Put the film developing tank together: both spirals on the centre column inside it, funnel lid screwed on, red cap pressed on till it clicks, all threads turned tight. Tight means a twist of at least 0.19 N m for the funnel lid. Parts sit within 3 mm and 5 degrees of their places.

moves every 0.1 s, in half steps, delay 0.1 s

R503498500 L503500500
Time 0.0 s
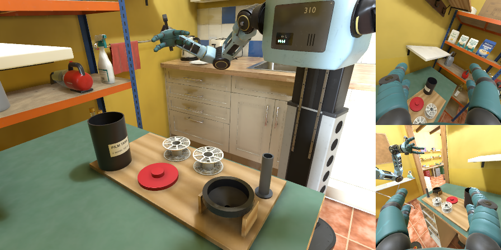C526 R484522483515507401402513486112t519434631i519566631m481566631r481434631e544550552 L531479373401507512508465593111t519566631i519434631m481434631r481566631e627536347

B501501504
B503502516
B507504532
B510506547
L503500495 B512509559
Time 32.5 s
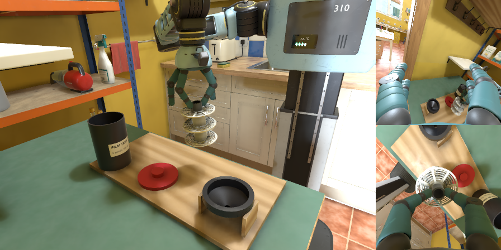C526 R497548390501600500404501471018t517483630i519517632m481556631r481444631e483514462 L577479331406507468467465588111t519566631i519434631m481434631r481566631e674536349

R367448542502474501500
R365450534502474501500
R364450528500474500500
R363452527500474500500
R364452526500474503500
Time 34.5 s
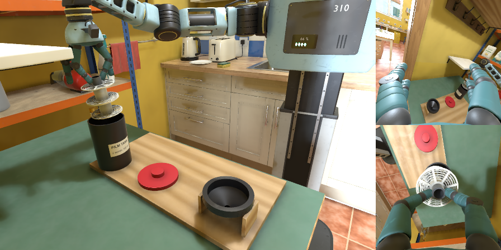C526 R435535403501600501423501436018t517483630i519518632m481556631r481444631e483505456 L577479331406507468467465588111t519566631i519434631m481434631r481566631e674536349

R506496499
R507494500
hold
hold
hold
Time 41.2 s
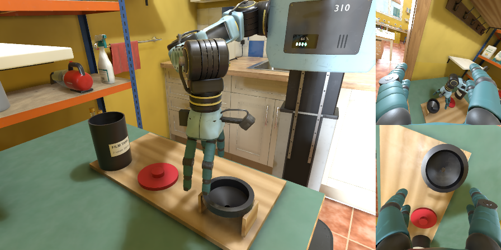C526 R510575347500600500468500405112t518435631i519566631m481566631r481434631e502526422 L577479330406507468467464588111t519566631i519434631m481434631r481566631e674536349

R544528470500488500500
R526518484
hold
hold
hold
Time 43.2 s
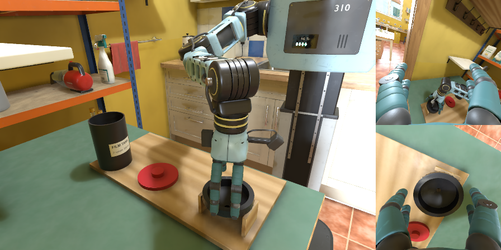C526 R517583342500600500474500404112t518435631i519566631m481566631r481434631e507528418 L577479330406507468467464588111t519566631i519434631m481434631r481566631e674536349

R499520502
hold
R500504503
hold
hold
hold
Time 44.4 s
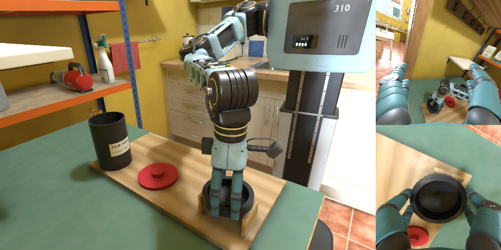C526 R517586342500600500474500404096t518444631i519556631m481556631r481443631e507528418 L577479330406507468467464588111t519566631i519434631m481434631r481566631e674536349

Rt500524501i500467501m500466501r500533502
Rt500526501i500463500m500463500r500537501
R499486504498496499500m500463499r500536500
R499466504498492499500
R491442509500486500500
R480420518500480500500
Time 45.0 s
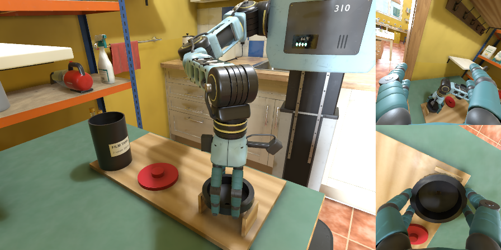C526 R517582342500600500477500403092t519446631i519555632m481555631r481446632e506527419 L577479330406507468467464588111t519566631i519434631m481434631r481566631e674536349

R460410533500474500500
R435410550500468500500
R414420566500466500500
R398434577500466500500
R391444584503468500500
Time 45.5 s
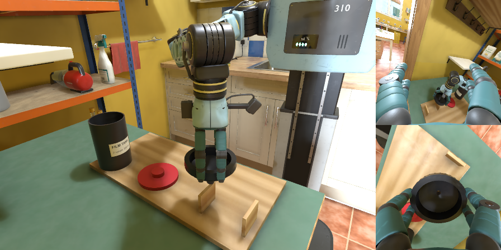C526 R504565351500600499497499400092t519446631i519555632m481555631r481446632e496521428 L577479330406507468467464588111t519566631i519434631m481434631r481566631e674536349

R387448586503468500500e450470577
R387450586503468500500
R387450586502468501500
R387452586502468501500
R387450586502470501500
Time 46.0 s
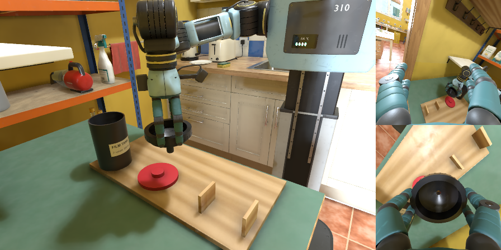C526 R482556368500600500519500402092t519446631i519555632m481555631r481446632e487516443 L577479330406507468467465588111t519566631i519434631m481434631r481566631e674536349

R387450586500470500500
R387452586500468500500
R387452586500468500500
R391452584502468501500
R396456580502472501500
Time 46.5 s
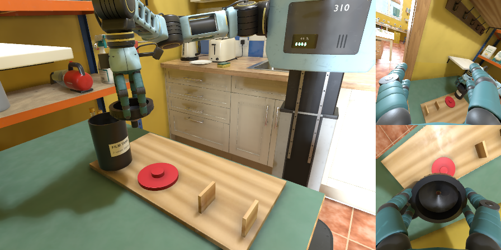C526 R459546384501600499540499408092t519446631i519555632m481555631r481446632e484511454 L577479331406507468467465588111t519566631i519434631m481434631r481566631e674536349

R402460575502474501500
R412472568500476503500
R424488559500476503500
R442506547500482503500
R460524533e499496509
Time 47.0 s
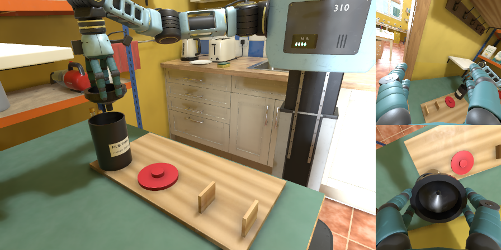C526 R442542397501600499555499417092t519446631i519555632m481555631r481446632e483508458 L577479331406507468467465588111t519566631i519434631m481434631r481566631e674536349

R479530519502494501500
hold
R499510504
hold
hold
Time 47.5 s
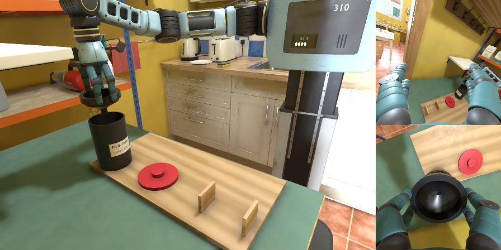C526 R439546399501600500558500418092t519446631i519555632m481555631r481446632e483508459 L577479331406507468467465588111t519566631i519434631m481434631r481566631e674536349

hold
hold
hold
R504498501
R507498500
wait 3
R503524502t500529500i501457497m501456497r501542498
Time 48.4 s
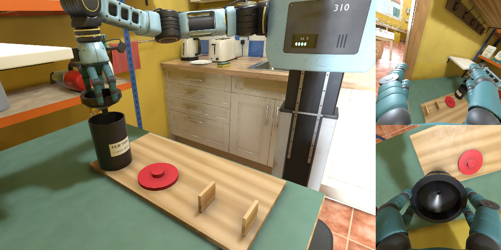C526 R439546399501600500558500418092t519446631i519555632m481555631r481446632e483508460 L577479331406507468467465588111t519566631i519434631m481434631r481566631e674536349

R502548501t500533499i501450495m501450494r501548495
R503564502t500534499i501449494m501449494r501549495
R502562501t500534498m501449493r501550494
R503552502m501449493r501550494
R503538502499504502500
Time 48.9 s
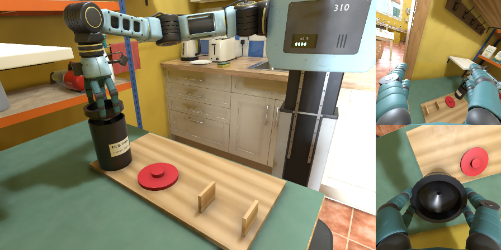C526 R439557399501600500557500418092t519447631i519555632m481555632r481446632e483511461 L577479331406507468467465588111t519566631i519434631m481434631r481566631e674536349

R503524502499516502500
R503510502500536500500
R502504501500570500500
R502504501500602500500
R502504501500626500500
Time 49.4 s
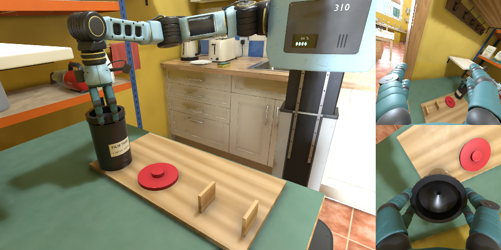C526 R439559399500600500530500405092t519447631i519555632m481555632r481446632e483513462 L577479331406507468467465588111t519566631i519434631m481434631r481566631e674536349

R502504501500636500500
R502504501500640497500e499500494
R502504501500642497500
R500504503498642499500
R500504503500642500500
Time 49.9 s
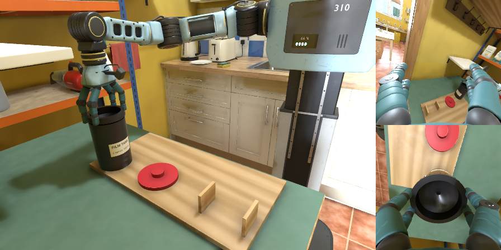C526 R440560399500600500440500420092t519447631i519555632m481555632r481446632e483513462 L577479331406507468467465588111t519566631i519434631m481434631r481566631e674536349

R500504503500642500500
R502504501500642500500i501449493m501448493r501549494
R502504501498642499500i501449493m501448493r501549494
R502504501498642499500i501449493m501448493r501549494e500500497
R502504501500642500500i501449493m501448493r501549494
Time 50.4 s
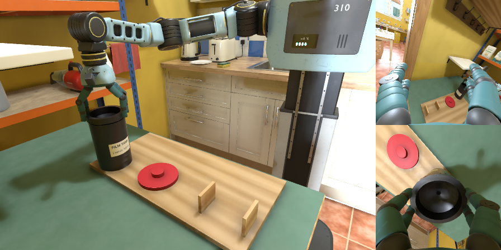C526 R440560399500600500400500504092t519447631i519555632m481555632r481446632e484515461 L577479331406507468467465588111t519566631i519434631m481434631r481566631e674536349

R503504502500642500500t499534498i501449493m501448493r501549494
R502504501500642500500i501449493m501448493r501549494
R502504501500642500500i501448493m501448493r501549494
R502504501500642500500i501448493m501448493r501549494
R503504502500644500500i501449493m501448493r501549494
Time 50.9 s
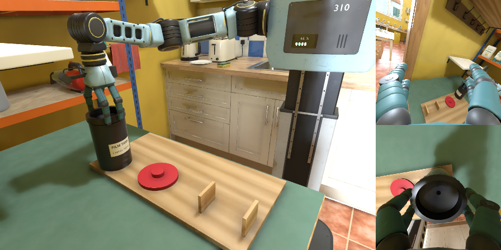C526 R439560399500600501447500585092t519447631i519555632m481555632r481446632e484515461 L577479331406507468467465588111t519566631i519434631m481434631r481566631e674536349

R503504502500642500500i501449493m501448493r501549494
R503504502500636500500i501449493m501448493r501549494e501504498
R502504501500598500500i501449493m501448493r501549494
R502504501500558500500i501449493m501449493r502549494
Ri501449493m501449493r502549494
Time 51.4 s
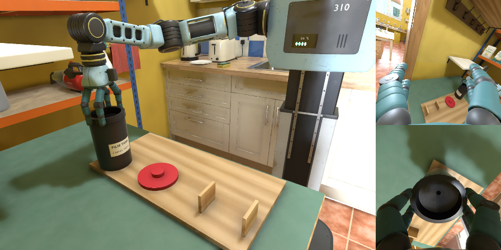C526 R439560399500600500524500597092t519447631i519555632m481555631r481446632e484516460 L577479331406507468467465588111t519566631i519434631m481434631r481566631e674536349

Ri502449493m501449493r502549494
Ri502449493m502449493r502549494
Ri502449493m502449493r502549494
Rt499526500i501460498m501460498r501538498
R504502501t500509501i500487502m500487502r500513502
R504500501500498500500t500499500i500501500m500501500r500499500
R503498502500486500500t500497500i500503500m500503500r500497500
R503498502500468500500t500495500i500504500m500504500r500495500
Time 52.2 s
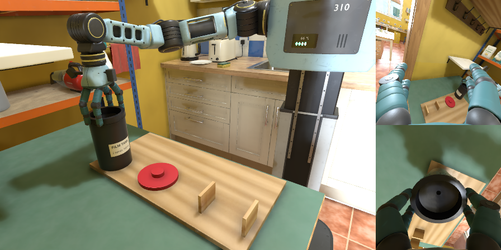C526 R439560399501600500527500596096t519445631i519557631m481557631r481444632e484516460 L577479331406507468467465588111t519566631i519434631m481434631r481566631e674536349

R503496502499434502500t500491500i500508500m500507500r500491500
R503496502499402502500
R502496501499380502500t500496500i500503500m500503500r500497499
R502498501500370500500i500499500
R502498501500366500500
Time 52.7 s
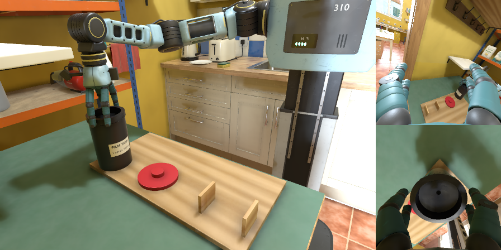C526 R440560399500600500473500596112t519436631i519565631m481564631r481436632e484516461 L577479331406507468467465588111t519566631i519434631m481434631r481566631e674536349

R502498501500364500500e500494497
R503498502500364500500
R503498502500364500500
R503498502500364500500
R502498501497364500500
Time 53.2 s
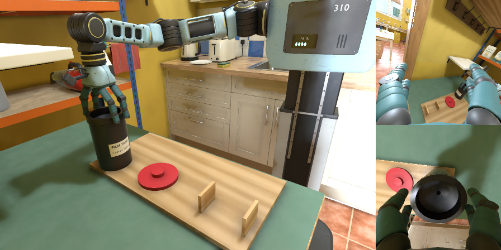C526 R440560399500600501406500535110t519436631i519563631m481563631r481437631e484515461 L577479331406507468467465588111t519566631i519434631m481434631r481566631e674536349

R502498501498364499500e500490500
R502498501500364500500
R503498502500364500500
R504498501500372500500
R504500501500406500500
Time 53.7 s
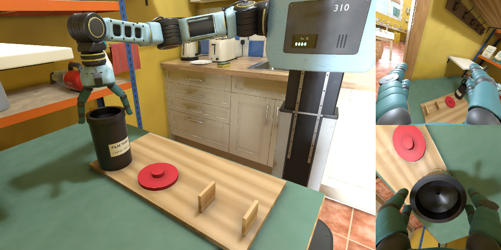C526 R439560399500600500416500446110t519436631i519563631m481563631r481437631e483513462 L577479331406507468467465588111t519566631i519434631m481434631r481566631e674536349

R503500500500446500500
hold
R502498501
hold
hold
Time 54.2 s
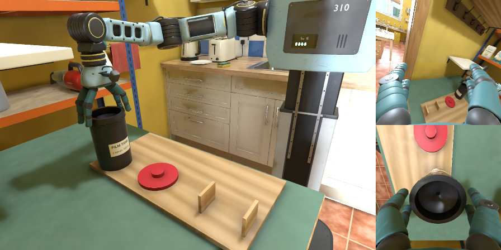C526 R439560399500600500438500422110t519436631i519563631m481563631r481437631e483513461 L577479331406507468467465588111t519566631i519434631m481434631r481566631e674536349

Rt500506500i500495500m500494500r500506500
Rt500513500i500489500m500488500r500512500
Rt500512500i500489500r500512500
Rt500509500i500490499m500489499r500511499
Rt500506502i500492502m500491502r500508502
Rt500519502i500472502m500471502r500528502
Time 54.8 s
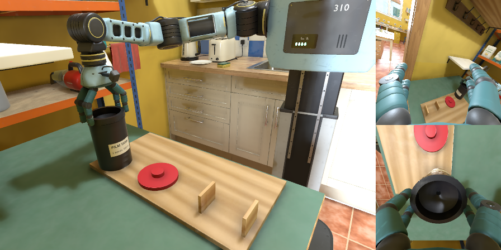C526 R439560399501600500438501422095t519445630i519556630m481556630r481445630e483514461 L577479331406507468467465588111t519566631i519434631m481434631r481566631e674536349

Rt500531500i500453497m500452497r500546497
Rt500535498i500448494m500447494r500552493
Rr500551493
R504506501
R504512501500506500500
R503514502500538500500
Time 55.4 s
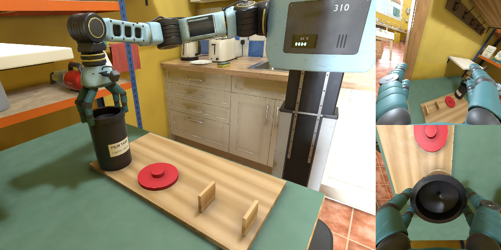C526 R439560399500600500437500422091t519447631i519555631m481555631r481447631e483514461 L577479331406507468467465588111t519566631i519434631m481434631r481566631e674536349

R502514501500576500500
R502514501500606500500
R502514501500620500500
R502514501500624500500
R502514501500626500500e500504500
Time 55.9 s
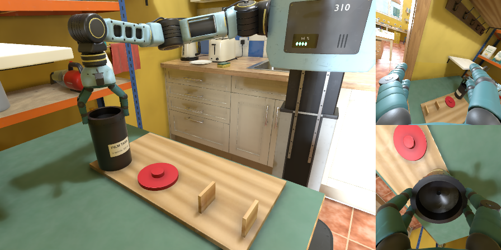C526 R440560399500600500403500475091t519447631i519555631m481555631r481447631e484515461 L577479331406507468467465588111t519566631i519434631m481434631r481566631e674536349

R502514501500626500500e500502500
R502514501500628500500
R502514501500628500500
R503514502500626500500
R503514502501626498500
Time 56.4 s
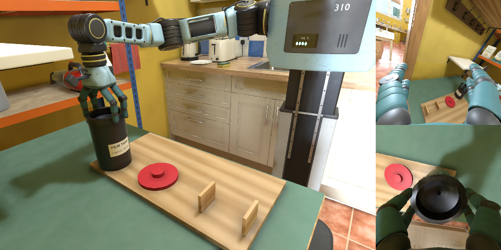C526 R439561399500600500419500558091t519447631i519555631m481555631r481447631e484515461 L577479331406507468467465588111t519566631i519434631m481434631r481566631e674536349

R503514502501624498500
R503514502501608498500
R503514502500588500500
R503514502500562500500
R503512502500546500500
